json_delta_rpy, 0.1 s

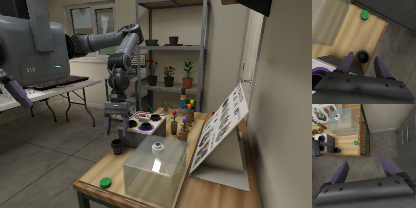R 382 -334 286, 44 21 -87, 16 -98 -15, 94. L 465 -36 105, 9 -36 -93, -97 -25 0, 62. Base. Camera 850 -554 436, -36 88 -32, 93 38 0

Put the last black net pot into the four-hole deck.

{}
